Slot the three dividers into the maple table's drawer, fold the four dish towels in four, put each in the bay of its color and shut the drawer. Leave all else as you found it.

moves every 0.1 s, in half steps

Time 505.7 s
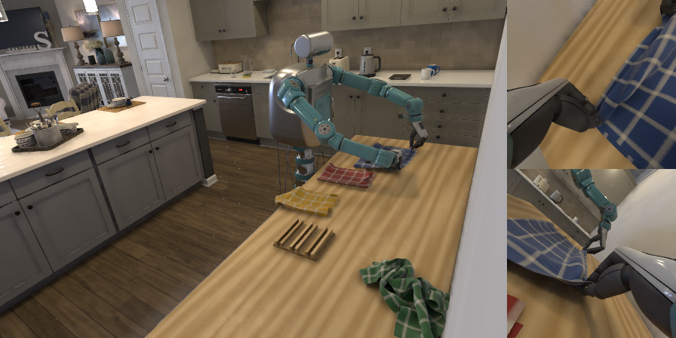C525 R655683603532587536562451562000t514537626i517549625m505547626e573632607 L699683657475595519447470580000t515462625i520451625m505453625e673616734

hold
hold
L500502500
hold
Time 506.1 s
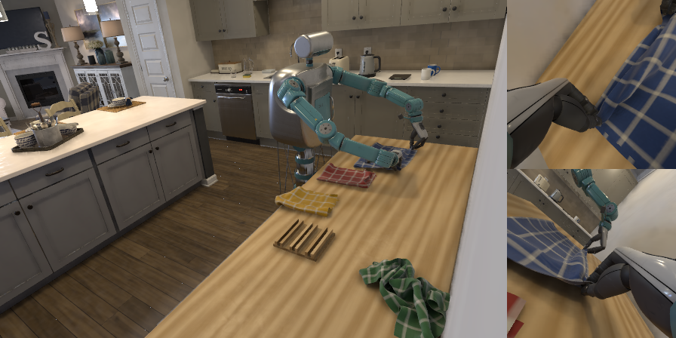C525 R655684603532588536562452562000t514537626i517549625m505547626e573632607 L699684657476595519447470580000t515462625i520451625m505453625e673617733

L500500500
hold
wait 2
R502502498 L502500500
R504502497 L506500497
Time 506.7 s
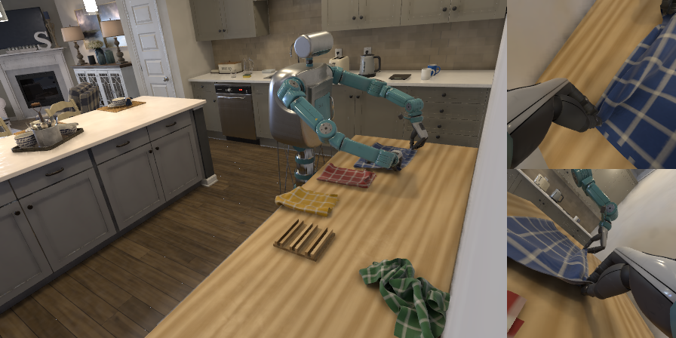C525 R655684603532588536562452562000t514537626i517549625m505547626e574632607 L700684657476595520447470580000t515462625i520451625m505453625e673617733

R505500495 L509502494
R507500493 L511502494
R505500493 L509500494
R504500497 L506500497
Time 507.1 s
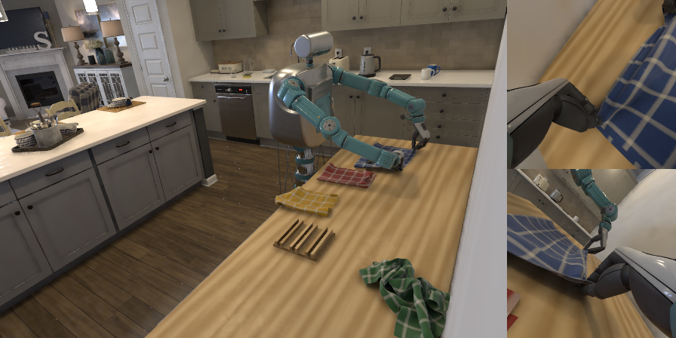C525 R656684602532588536562452562000t514537626i517549625m505547626e578629609 L702684656475595520447470580000t515462625i520451625m505453625e672616730

hold
L502500500
hold
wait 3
Rt503524491i502488495m500495497 Lt502479492i500511495m500505497
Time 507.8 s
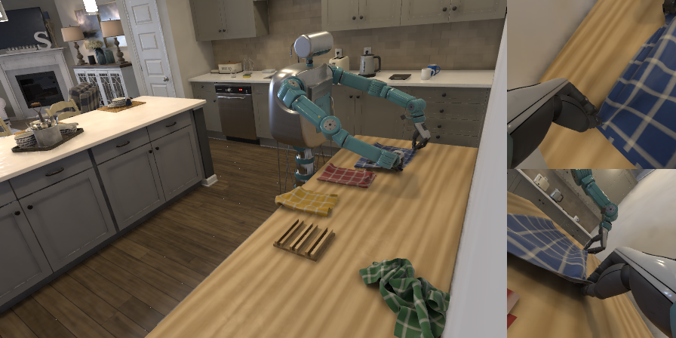C525 R657684602532588536562452562000t514537626i517549625m505547626e579628609 L702684656476595519447470580000t515462625i520451625m505453625e672616730

Rt502510496i503499499m499505499 Lt501492496i501499499m499494499
Rt501493498i502513501m500513500 Lt500507499i501486500m500484500
Rt500487499i502518501m500517500 Lt500513500i500483500m500482500
Rt500485499i502517500m500513499 Lt500516501i500482500m500485501
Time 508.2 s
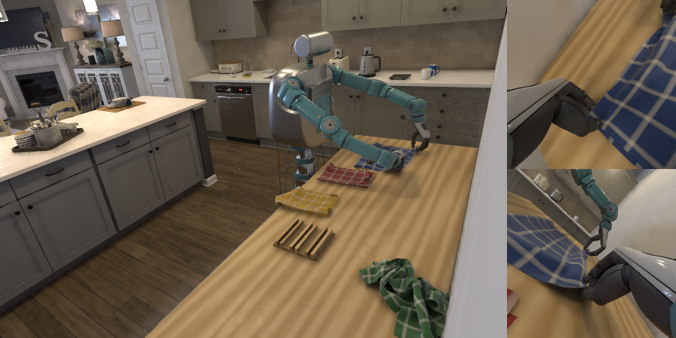C525 R657684602532588536562452562017t515530624i520562626m504561625e579628609 L702684656476595520447470580017t515469624i521437625m504437625e672616730

Rt500491500m500510500 Lt500509500i500491500m500491500
Rt500498500i501504499 Lt500503500m500496500
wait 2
Li500501500
Ri500499500
hold
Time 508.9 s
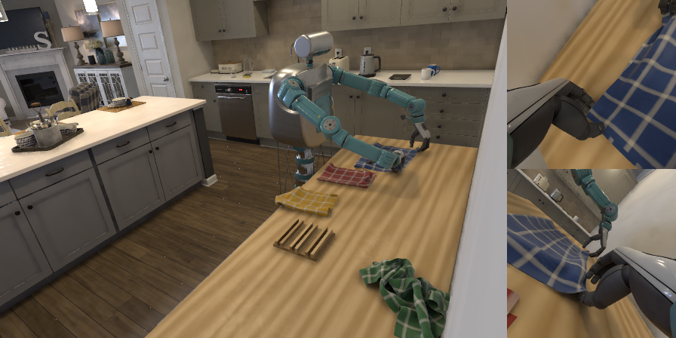C525 R657684602532588536562452562028t515525624i521568625m504568625e579628609 L702684656476595520447470580028t515475624i521432625m504431625e672616730

hold
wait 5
R499496496 L502496500
R497490493 L506490499498500498500
R494480489 L507480497495502495500e510486512
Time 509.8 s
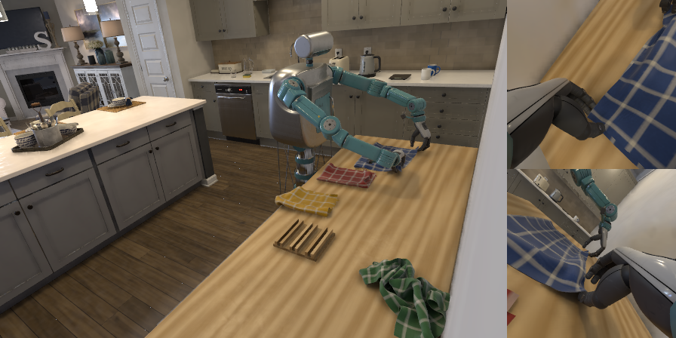C525 R656682600532588536562452562028t515525624i521568625m504568625e579628608 L703683655476595518447471580028t515475624i521432625m504431625e672616730

R490470488498500502500 L509470494492506491500
R490462492495498505500 L505462493490512492500
R489458498493498507500e460496471 L499456494488518492500
R488456502493498507500 L499454494488522492500
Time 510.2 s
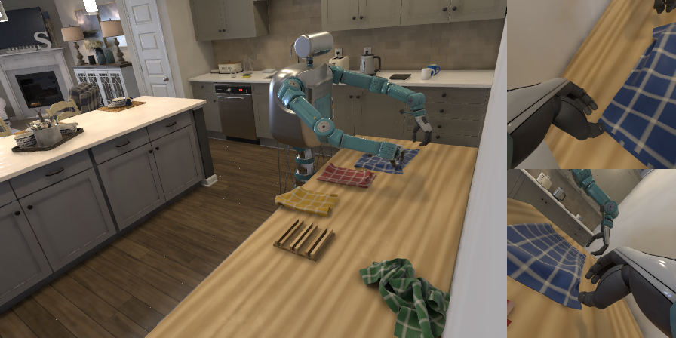C525 R654674599528591532563458565028t515525624i521568625m504568625e571629603 L704674654484598513454481587028t515475624i521432625m504431625e675613735

R487456505493496505500 L499456494488522492500
R487458507493496505500 L495458493488522492500
R489462506493498507500 L495460495491520494500
R493472505495498507500 L495470497493516495500
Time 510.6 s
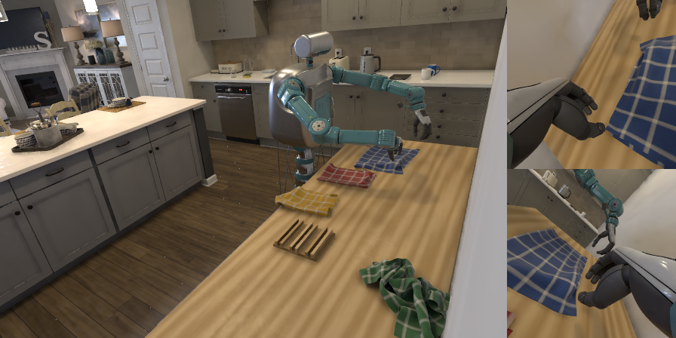C525 R651666600523593528564464568028t515525624i521568625m504568625e564627599 L703666652492599507467490594028t515475624i521432625m504431625e677611739

R496482503496498503500 L498482498496510499500
L498492498498506500500
R500496500
hold
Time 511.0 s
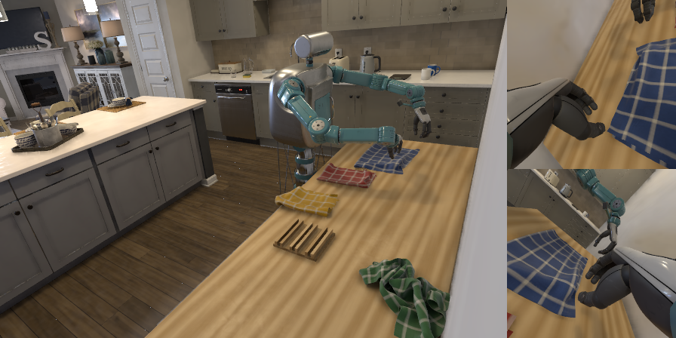C525 R651664601522594527564465569028t515525624i521568625m504568625e564626598 L703664652492599506471492595028t515475624i521432625m504431625e677610740

hold
R498502509498498502500t500497500i500503500m500503500 L495502497500504500500t500503500i500497500m500497500
R496504521496498503500t500491500i500509500m500509500 L488504492498510498500t500509500i500491500m500491500
R495506540494498503500t500486500i500514500m500514500 L477506486498518498500t500514500i500486500m500486500
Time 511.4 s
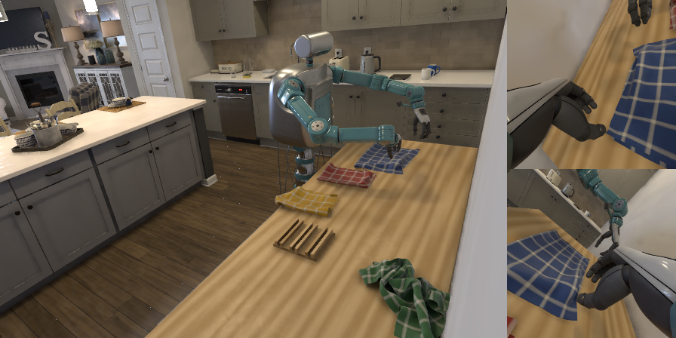C525 R650664602520594526563467570034t515522624i521571625m504572625e563626598 L702664651493600506474492596035t515478624i521429625m504428625e677610740

R494506556491498506500t500483500i500517500m500516500 L468506482498526498500t500517500i500483500m500484500
R490508567489496508500t500483500i500517500m500517500 L465508478498532498500t500517500i500483500m500484500
R491508569491496508500 L463510478498534498500m500489500
R491510571491496508500 L461510477496534499500
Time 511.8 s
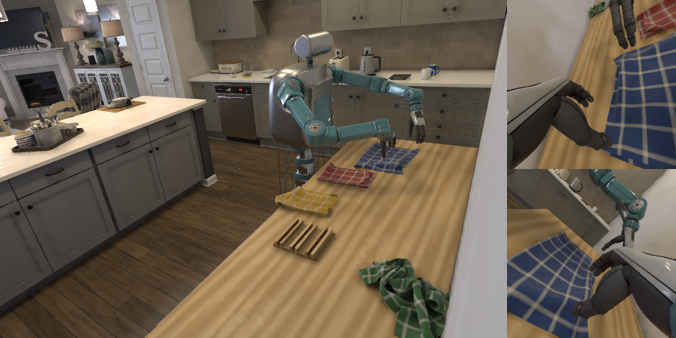C525 R649666617514597519563476574076t515502625i521592625m504592625e559629598 L694666646496600505499495600075t515498625i521407625m504408625e676613736

R491508571491496506500e496500499 L463508478496534499500
R489508571491496506500 L461508479498534498500
R489506569489496506500 L461510477498532498500
R491508571489496508500 L461510477496532499500
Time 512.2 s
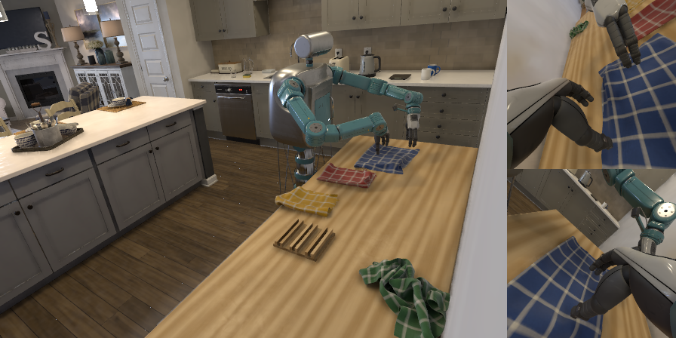C525 R646668632509599511562486577078t515500625i521593625m504593625e559629598 L685668642498600504523497597078t515500624i521407625m504407625e673615731

R493508571491496508500 L463510478496534499500
R493508569491496506500 L465510478498534498500
R490510563491496506500 L465510478498530498500
R490512557493496505500 L468512482498526500500
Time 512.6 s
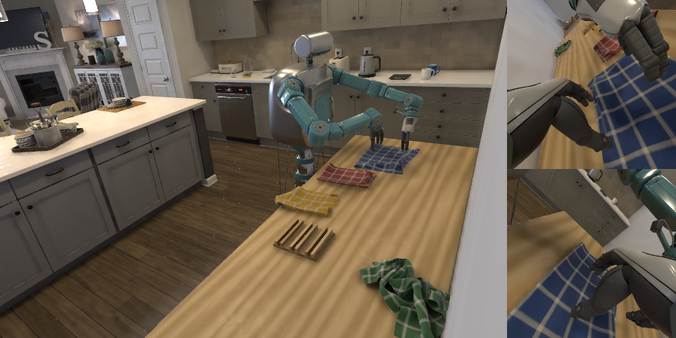C525 R644670646504600505560494579078t515500625i521593625m504593625e563630600 L678670637499600501546499589078t515500624i521407625m504407625e669616724

R493516550493498505500 L473516485498524500500
R496520542495498505500 L477520486498520498500
R496522533496498503500 L482522489498516498500
R496524523496498503500 L489524494500510500500
